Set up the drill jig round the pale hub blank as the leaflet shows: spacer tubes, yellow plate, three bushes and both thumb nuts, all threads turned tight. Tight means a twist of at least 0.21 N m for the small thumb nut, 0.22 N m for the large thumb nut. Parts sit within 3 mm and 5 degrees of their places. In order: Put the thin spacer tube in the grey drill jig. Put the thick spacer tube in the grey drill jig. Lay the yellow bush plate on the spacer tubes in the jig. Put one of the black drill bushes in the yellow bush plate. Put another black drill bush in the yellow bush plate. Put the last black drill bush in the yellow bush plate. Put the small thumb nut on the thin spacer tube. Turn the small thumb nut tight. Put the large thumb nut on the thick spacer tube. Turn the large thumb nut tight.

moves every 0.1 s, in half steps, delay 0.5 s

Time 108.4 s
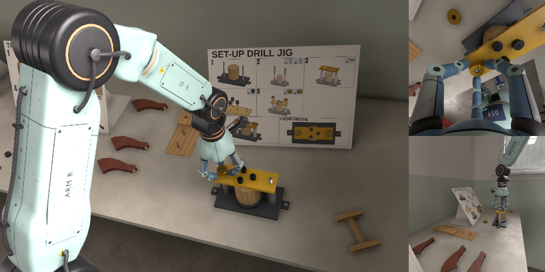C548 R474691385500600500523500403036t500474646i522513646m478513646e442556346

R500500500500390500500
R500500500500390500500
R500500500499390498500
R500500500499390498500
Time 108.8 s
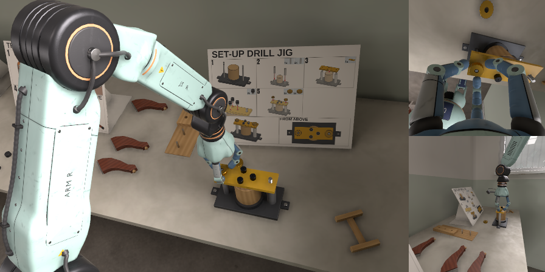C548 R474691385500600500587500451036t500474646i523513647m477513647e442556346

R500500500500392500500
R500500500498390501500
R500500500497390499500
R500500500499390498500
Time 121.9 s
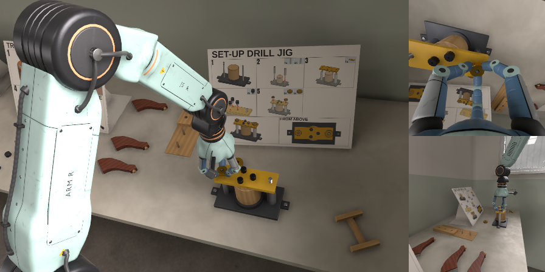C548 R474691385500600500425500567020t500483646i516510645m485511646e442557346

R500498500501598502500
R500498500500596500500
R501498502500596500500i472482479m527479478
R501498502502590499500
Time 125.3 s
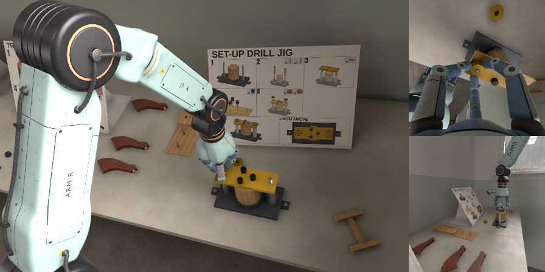C548 R474691385500600500593500464025t500479646i521508647m481504645e442557346

R509448525528490480500
R516456537537488472500
R521474550528486477500
R524498562513482486500
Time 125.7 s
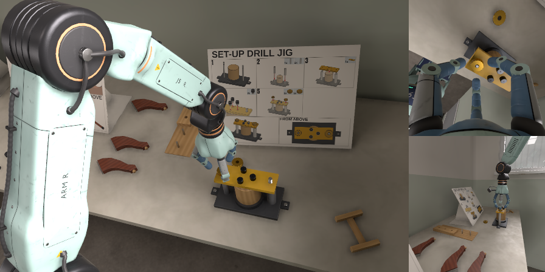C548 R474686385500600500598500478048t500468646i528515646m472515646e440554343

R526536566495478496500
R521566562482476505500
R515586551473476513500
R509592536471478514500
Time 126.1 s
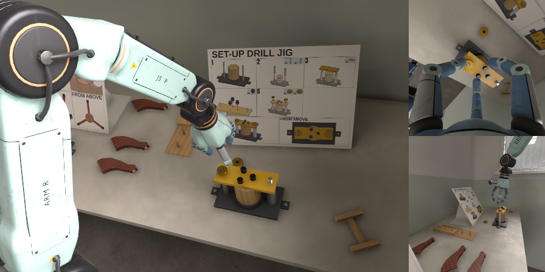C548 R477675391514597520598489487048t500468647i527516646m472516647e433547334

R507594524475480512500
R504588516479482512500
R502572508488488507500
R502550503495494503500
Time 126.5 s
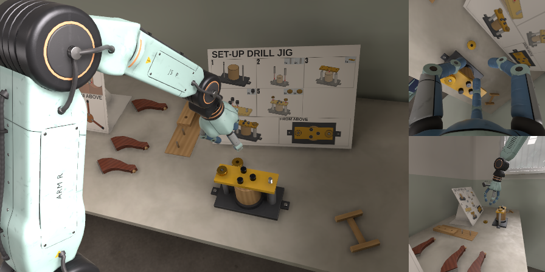C548 R482682404514597521599486502048t500468647i527516646m472516647e439555345

R500524500
R500508500
hold
hold
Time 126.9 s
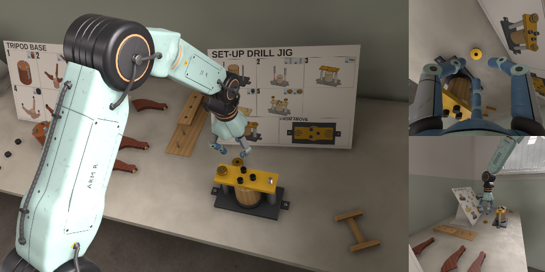C548 R483702410501600502598498520048t500468647i527516646m472516647e449573361

R500516500
R500532500
R498536501
R498532501
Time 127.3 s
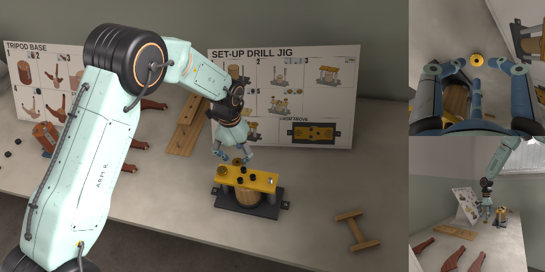C548 R483709410500600500597500522048t500468647i527516646m472516647e451578364

R500526500
R500518500
R500510500
hold
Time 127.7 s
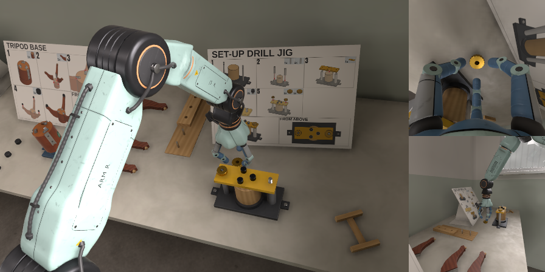C548 R483713410500600500597500522048t500468647i527516646m472516647e452581366

hold
Rt500506500i496497500m505498500
hold
Rt500506500m505498500
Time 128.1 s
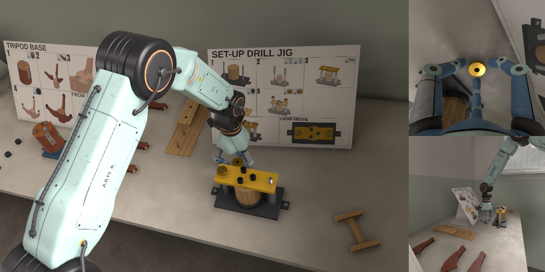C548 R483719410500600500598500522048t500468647i527516646m472516647e453585368

Rt500506500i496498500m505497500
Rt500506500i496498500m505497500
Rt500506500i496498500m505497500
Rt500500499i496498500m505497499
Rt500502499i499500500m502499499
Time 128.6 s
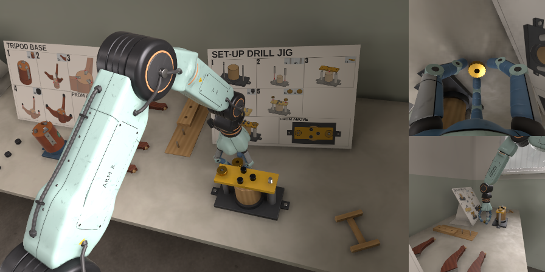C548 R483719410500600500598500522041t500473647i525514646m475514647e453585368

Rt500506498i495497498m506496497
Rt500510496i490494495m510494495
Rt500511496i487492494m513493494
R500498500t500507497i492495496m509495496
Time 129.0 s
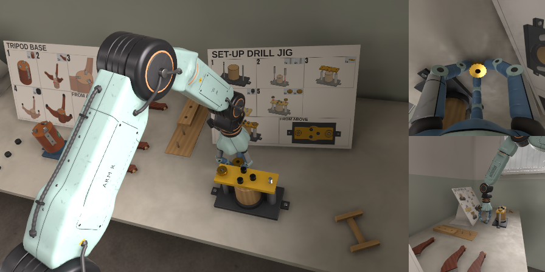C548 R483719410500600500598500522030t500479647i521512646m480512647e453585368

R500494500
R500486500
R500478500500498500500
R501464502502492499500
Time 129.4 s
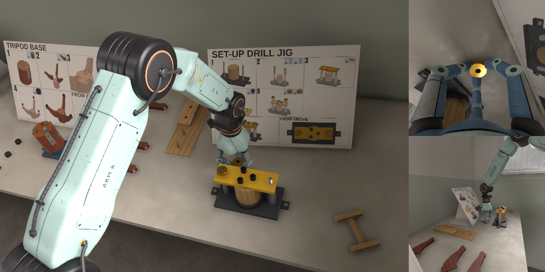C548 R483719410500600500598500522028t500480647i520512646m481511647e453585368

R504448503505482497500t500507497i491494496m509495496
R511430503511460491500t500508497i489493495m511494495
R519422505514440485500t500509497i488493495m512494495
R523424501513428479500t500510496i488492494m512493494
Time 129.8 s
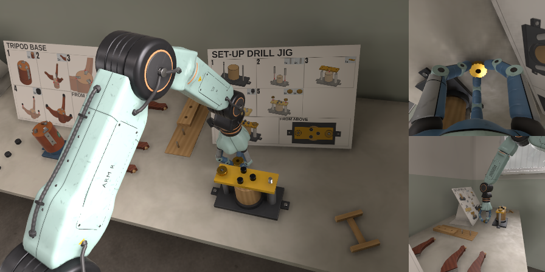C548 R483717410500600500597500522027t500480646i520512646m481511646e453584367

R524432493511422475500
R523444484507418475500
R523452476500418475500
R521460468494418473500
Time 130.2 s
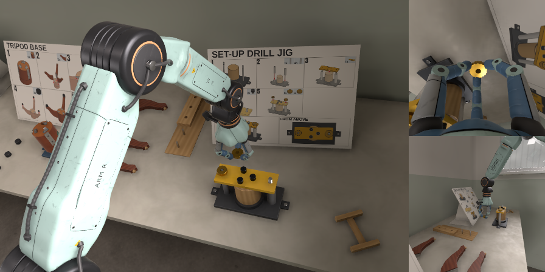C548 R484707411503600505592495538027t500480646i520512646m481511646e450576363

R519468464489418476500
R517474465483418482500
R519476464479418484500
R516480463477418488500
